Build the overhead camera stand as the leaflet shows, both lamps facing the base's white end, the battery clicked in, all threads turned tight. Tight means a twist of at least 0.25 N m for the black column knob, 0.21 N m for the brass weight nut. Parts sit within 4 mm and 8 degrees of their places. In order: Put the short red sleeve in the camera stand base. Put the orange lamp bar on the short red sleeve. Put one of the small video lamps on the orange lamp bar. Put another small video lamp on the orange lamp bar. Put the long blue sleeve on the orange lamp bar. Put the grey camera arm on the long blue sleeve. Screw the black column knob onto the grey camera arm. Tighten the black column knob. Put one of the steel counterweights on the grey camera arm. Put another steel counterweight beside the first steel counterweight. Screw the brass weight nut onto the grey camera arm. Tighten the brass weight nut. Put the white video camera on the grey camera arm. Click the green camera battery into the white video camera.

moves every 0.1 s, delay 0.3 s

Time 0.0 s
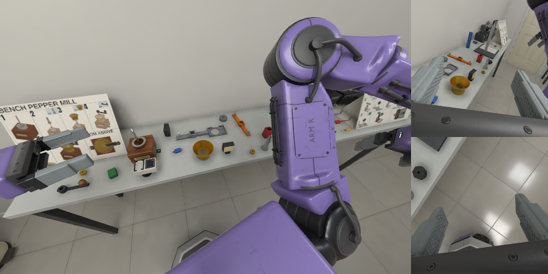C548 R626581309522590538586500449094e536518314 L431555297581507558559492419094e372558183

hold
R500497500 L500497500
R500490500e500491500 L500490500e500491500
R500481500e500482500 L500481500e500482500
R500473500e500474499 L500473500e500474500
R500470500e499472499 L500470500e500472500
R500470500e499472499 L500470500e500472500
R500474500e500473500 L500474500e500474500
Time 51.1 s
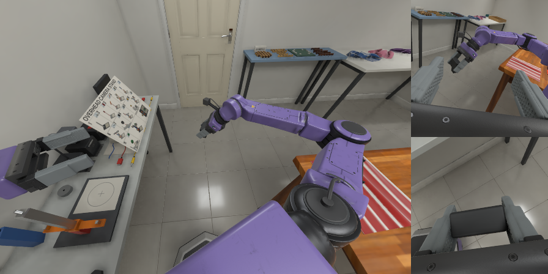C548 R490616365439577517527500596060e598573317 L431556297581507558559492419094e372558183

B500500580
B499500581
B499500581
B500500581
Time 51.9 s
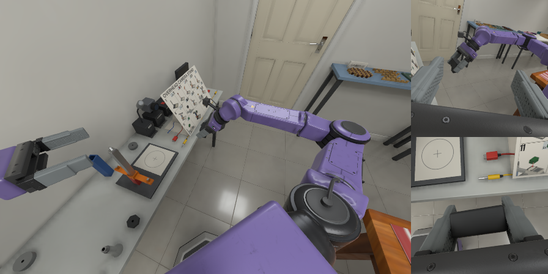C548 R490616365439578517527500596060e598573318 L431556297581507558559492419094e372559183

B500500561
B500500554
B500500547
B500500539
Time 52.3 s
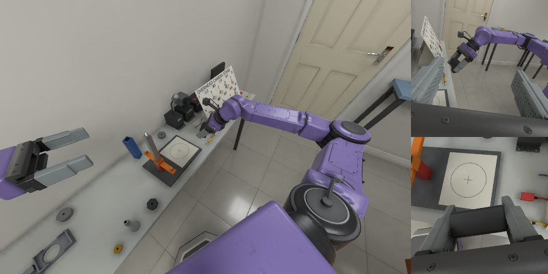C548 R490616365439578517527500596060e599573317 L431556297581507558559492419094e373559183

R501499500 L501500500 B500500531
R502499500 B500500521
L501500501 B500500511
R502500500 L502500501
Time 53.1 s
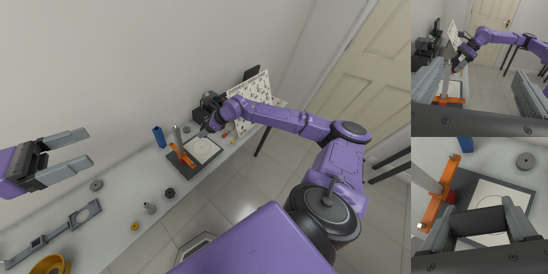C548 R491616365439578517527500596060e599573317 L431556297581507558559492419094e372558183

R496500500500497500500
R491501501500493500500
R484503501500487500500
R479505502500482500500
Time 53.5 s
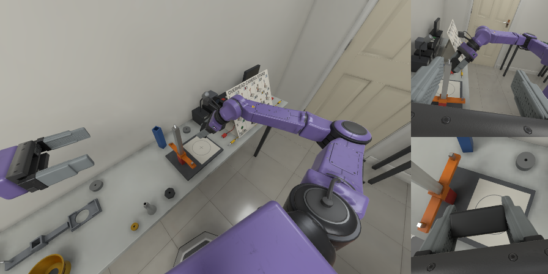C548 R491616365439578517527500596060e599573317 L431556297581507558559492419094e372558183

R476506502500479500500
R475506502500478500500
R474505502500478500500
R475505502500478500500
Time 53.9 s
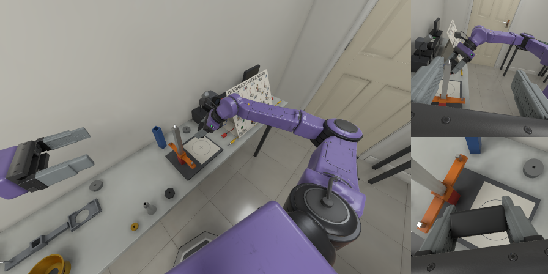C548 R486617365438578509515500599060e594574321 L431556297581507558559492419094e372558183

R475505502501478500500
R475505502501478500500
R475505502501478500500
R475505502500478500500
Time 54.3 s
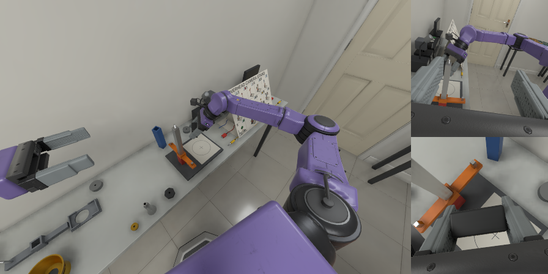C548 R477619366438578492488500599060e584576328 L431556297581507558559492419094e372558183

R475506502500478500500
R476505502500478500500
R476505502500478500500
R478505502501478500500
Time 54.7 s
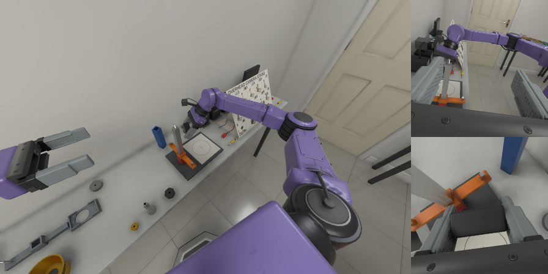C548 R469621367442578477463500593060e571577333 L431556297581507558559492419094e372558183

R481504502501482500500
R486503501501486500500
R492501501
R496500500
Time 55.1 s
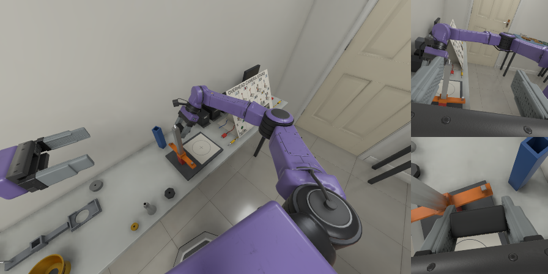C548 R460623368451578460437500578060e550576337 L431556297581507558559492419094e372558183

hold
hold
hold
R495500495
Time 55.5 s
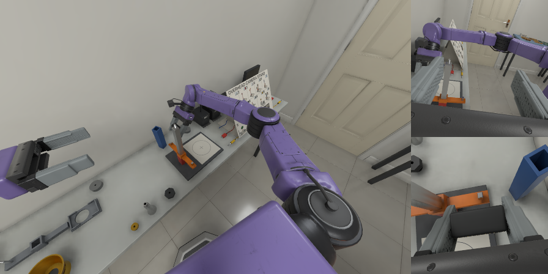C548 R457624368455578456430500572060e545576337 L431556297581507558559492419094e373558183

R488500488500499500500
R480501480
R475502475
R479507480
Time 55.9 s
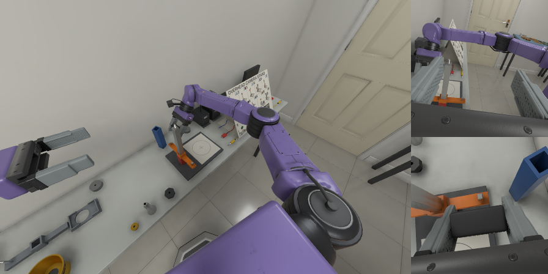C548 R456624367455578457430500572060e545576337 L431556297581507558559492419094e372558183

R487511487
R496514495
R500513499
R500511500
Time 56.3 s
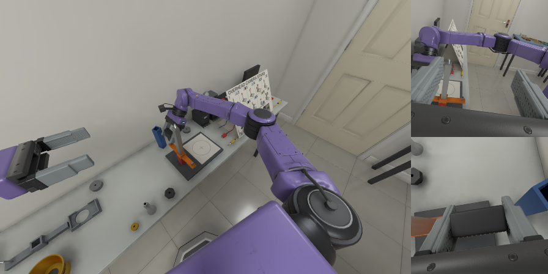C548 R449625360456578456429500571060e543577337 L431556297581507558559492419094e373558183

R500508500
R500506499
hold
hold
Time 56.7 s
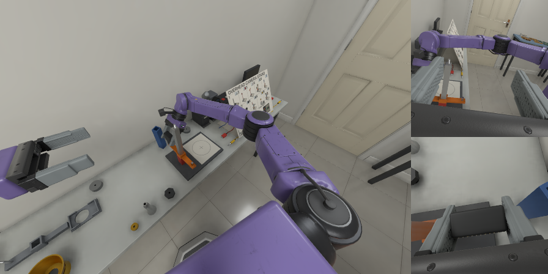C548 R448630359455578456430500571060e542579336 L431556297581507558559492419094e372558183

hold
hold
R500503500
R500506500
hold
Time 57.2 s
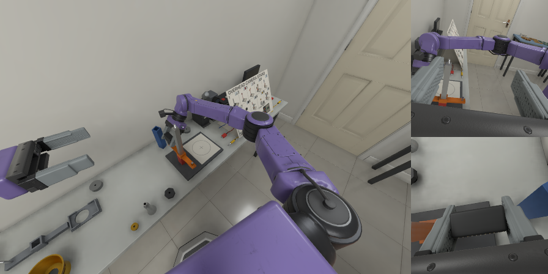C548 R448631359455578456430500571060e542580336 L431556297581507558559492419094e372558183

R500503500
hold
hold
hold
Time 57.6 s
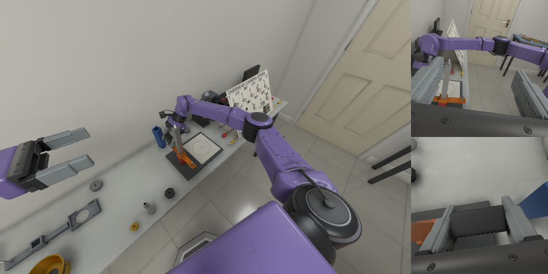C548 R448633359455578456430500571060e542580336 L431556297581507558559492419094e372558183

R500500500500500500518 L498506498500504501500
R501499501 L496513495500508502500
R505491505 L493524491500514503500
R510482510 L490532487499518504500
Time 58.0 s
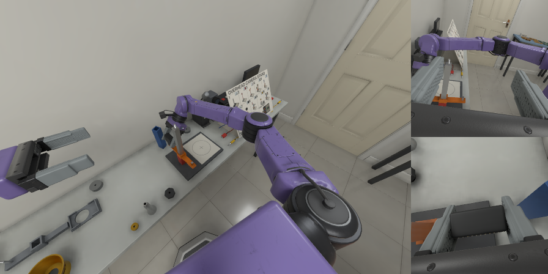C548 R448633359455578456430500571062e542581336 L431556297581507558558492419094e372558183

R517470517 L488538485499521505500
R525465521 L487540484499522505497
R537475519501499500500 L487540484499523506500
R550492513503498499500 L487540484499524506500
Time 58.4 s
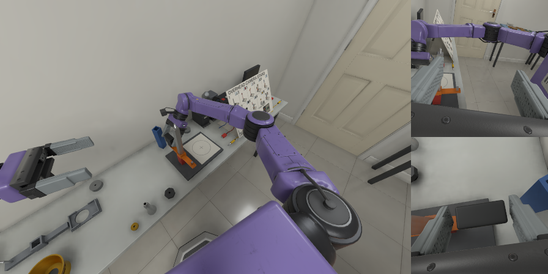C548 R451628362455578456430500571078e543578337 L428566293590511541542493410094e372556187

R559510505 L486540484499524506500
R564520498502499499500 L486541484500524505500
R564526489500500499500 L485541484500523505500
R561526483498500500500e558511483 L485541483501523506500
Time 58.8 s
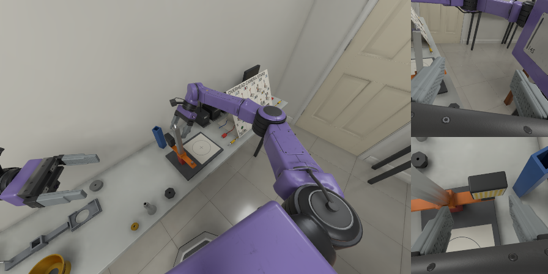C548 R463622367456579458429498570078e550575337 L424578289597517519520494402091e371553194

R550522481496501500500 L484541483501524506500
R537517482496501501500 L484541483501524506500
R521511488 L483541484501524505500
L482541484502523505500e504509535
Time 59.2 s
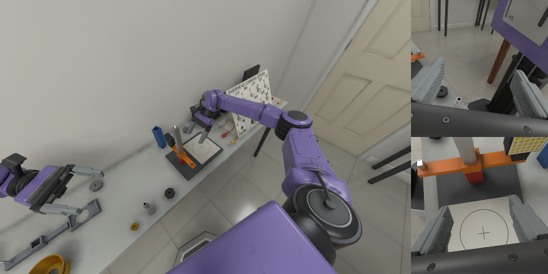C548 R484630364456579458429498571078e570577334 L418592283597522492493495400091e370551207

R503502498 L482541484502523505500e505511533
L482541484503523505500e506511531
L482540485503524506500e507512530
L483538486503524505500
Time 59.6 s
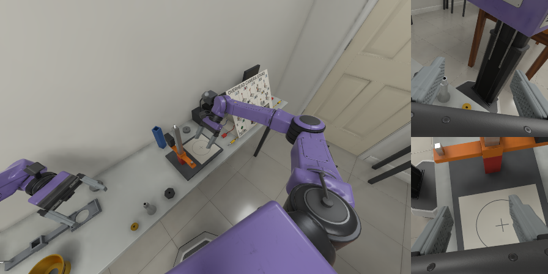C548 R492634360455578456430499571078e579578330 L412606277590528467467496406091e371553220

L484533487503524505500
L486528488504523505500
L489520490504523504500
L493512491504523504500
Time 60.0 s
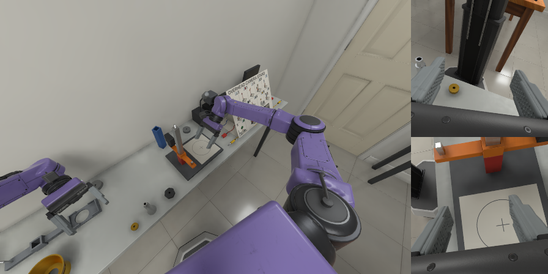C548 R492634360455578456430500571078e579578330 L406619272576534445442496419091e373557230

L496504494505523504500
L497498495505523503500
L493496495505523502500
L487497494505523502500
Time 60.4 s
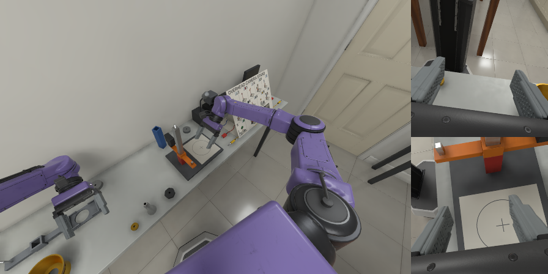C548 R492634360455578456430500571078e579578330 L403626269557540428422496437091e376558237

L478499493505523502500e507486506
L470501491505523501500e507484504
L461503489505523501500e505485502
L454505488505523500500e500490495
